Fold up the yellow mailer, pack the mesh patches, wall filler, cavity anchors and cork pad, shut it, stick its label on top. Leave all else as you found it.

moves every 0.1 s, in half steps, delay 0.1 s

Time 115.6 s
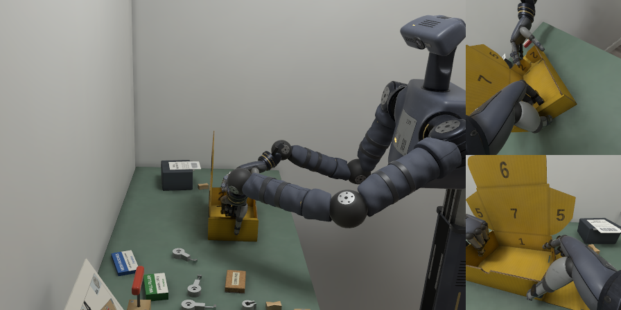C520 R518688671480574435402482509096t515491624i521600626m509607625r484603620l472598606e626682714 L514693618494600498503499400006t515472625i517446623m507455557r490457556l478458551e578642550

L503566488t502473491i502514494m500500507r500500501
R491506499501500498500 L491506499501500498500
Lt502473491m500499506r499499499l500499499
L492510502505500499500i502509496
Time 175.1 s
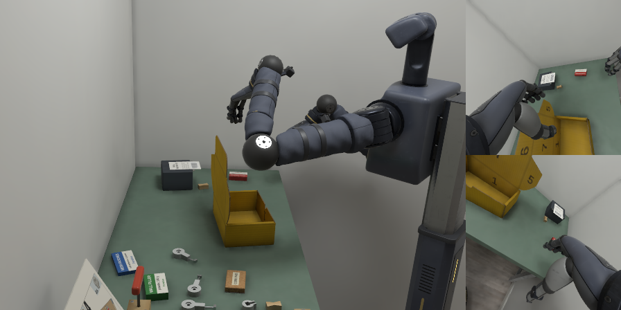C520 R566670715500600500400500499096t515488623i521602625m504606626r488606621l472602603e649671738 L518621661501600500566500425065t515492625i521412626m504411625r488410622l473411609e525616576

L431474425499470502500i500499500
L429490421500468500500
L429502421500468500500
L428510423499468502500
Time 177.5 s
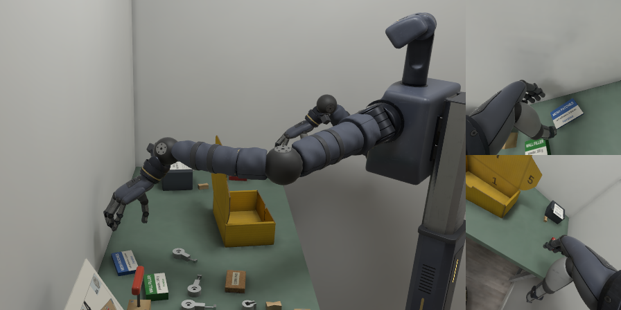C520 R566670715500600500400500499096t515488623i521602625m504606626r488606621l472602603e649671738 L438671575501600500593499536069t515495625i521411626m504412625r488410622l473411609e537616554

L493554496
L502528501
L502508501
hold
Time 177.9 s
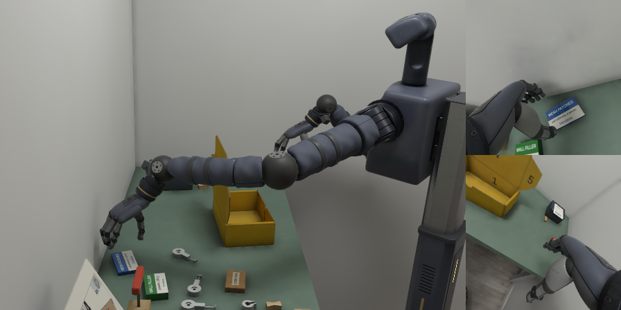C520 R566670715500600500400500499096t515488623i521602625m504606626r488606621l472602603e649671738 L437681574501600500593499538069t515495625i521411626m504412625r488410622l473411609e536620557

hold
hold
hold
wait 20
L502518501
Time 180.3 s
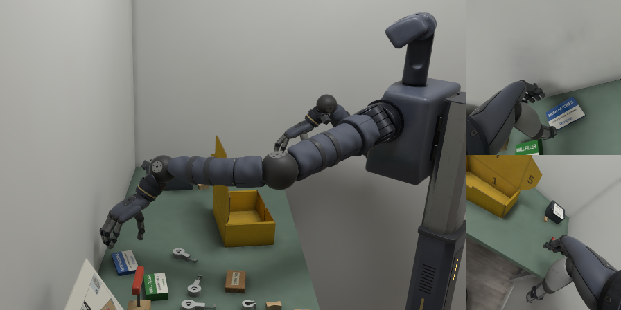C520 R566670715500600500400500499096t515488623i521602625m504606626r488606621l472602603e649671738 L437681574500600500593500538069t515495625i521411626m504412625r488410622l473411609e536621557

L501536498
L501552498500502500500
L500556500500504500500
L500552500
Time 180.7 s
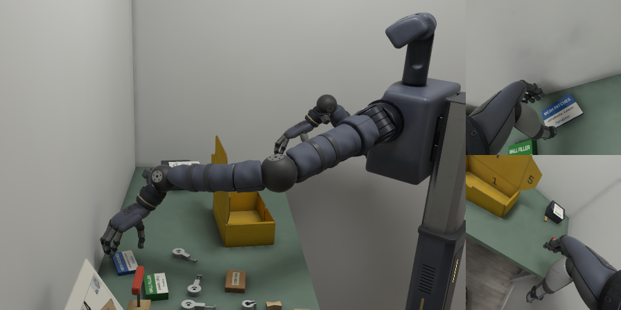C520 R566670715500600500400500499096t515488623i521602625m504606626r488606621l472602603e649671738 L437689574500600500593500537069t515495625i521411626m504412625r488410622l473411609e535623559

L500544500
L501536498
L503530499
L502516501
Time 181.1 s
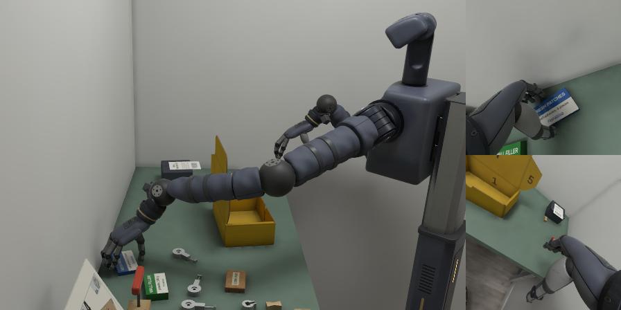C520 R566670715500600500400500499096t515488623i521602625m504606626r488606621l472602603e649671738 L437698573501600500593499536069t515495625i521411626m504412625r488410622l473411609e535627561

L500504500
hold
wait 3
Lt500496500i500503500m500505500r500505500l500504500
Ll500504500
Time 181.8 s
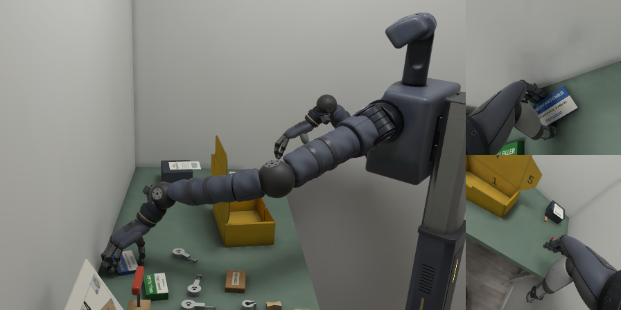C520 R566670715500600500400500499096t515488623i521602625m504606626r488606621l472602603e649671738 L437699573500600500593500536069t515495625i521411626m504412625r488410622l473411609e535628562

Lt500496500i500504500m500505500r500505500l500502500
Lt500496500i500504500m500505500r500505500l499498499
Lt500496500i500504500m500505500r500505500l499497498
Lt500496500i500504500m500505500r500505500l499496498
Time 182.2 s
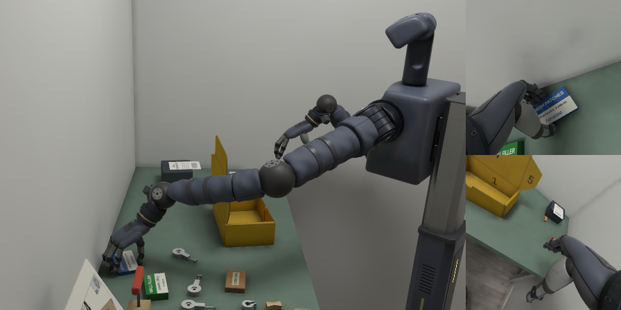C520 R566670715500600500400500499096t515488623i521602625m504606626r488606621l472602603e649671738 L437699574500600500593500536058t515490625i521416626m504418626r488417622l474418611e535628562

Lt500501500i500504500m500500499r500505500l499492498
Li500504500m500499500r500505500
Li500505500r500499500
Li500505500
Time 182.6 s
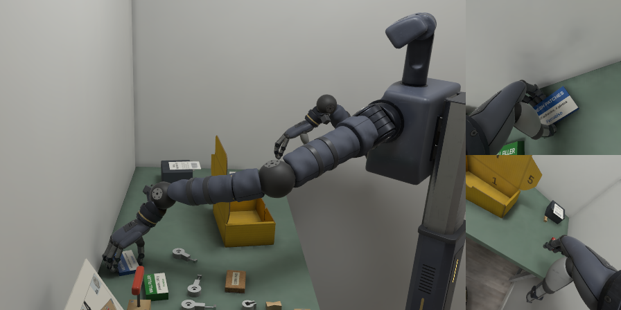C520 R566670715500600500400500499096t515488623i521602625m504606626r488606621l472602603e649671738 L437699573500600500593500536057t515492625i521420626m504419625r487422622l473411609e535628562

Lt500498500i500501500m500501500r500501500
Lt500492500i500502500m500502500r500501500
Lt500488499i500504499m500503499
Lt500487499i500506499m500503499r500502500
Lt500488499i500508499m500504499
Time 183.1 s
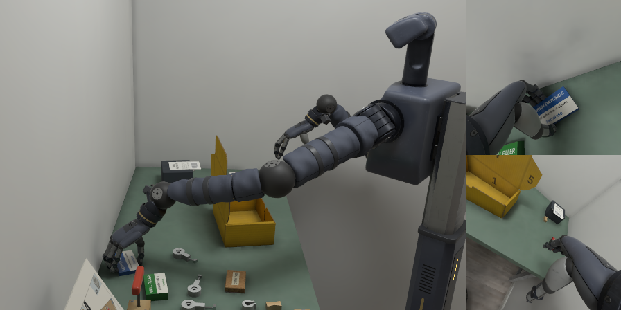C520 R566670715500600500400500499096t515488623i521602625m504606626r488606621l472602603e649671738 L437699573500600500593500536055t515490625i521421626m504420625r488421622l472410609e535628562

Li500509499
Lr500503499
hold
hold
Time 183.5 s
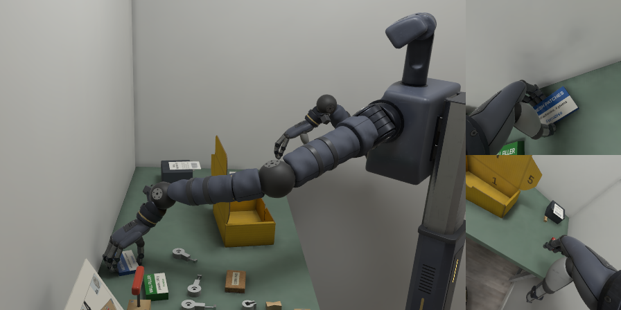C520 R566670715500600500400500499096t515488623i521602625m504606626r488606621l472602603e649671738 L437699573500600500593500536053t515490624i521422626m504421625r487422622l472410609e535628562

hold
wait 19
L500476500
L500448500
L500422500
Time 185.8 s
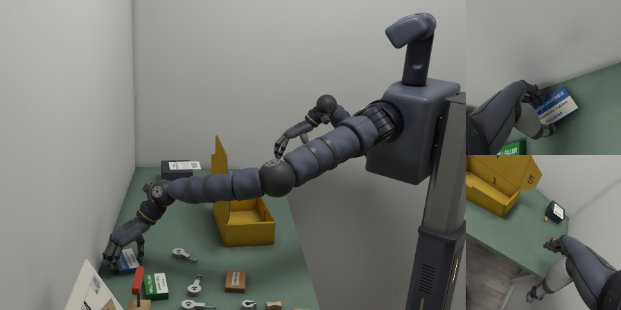C520 R566670715500600500400500499096t515488623i521602625m504606626r488606621l472602603e649671738 L437696573500600500593500536053t515490624i521422625m504421625r487422621l472410609e535627561

L502408501
L504400500500502500500
L508398502
L514398504500504500500
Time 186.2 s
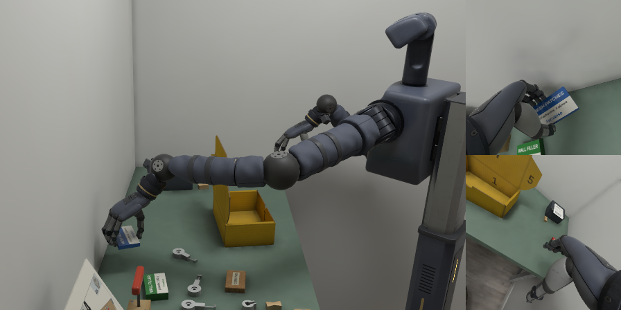C520 R566670715500600500400500499096t515488623i521602625m504606626r488606621l472602603e649671738 L437677574500600500593500536053t515490624i521422625m504421625r487422621l472410609e536620556

L520398505500506500500
L528396508500508500500
L531396510500508500500
L534396509501508498500
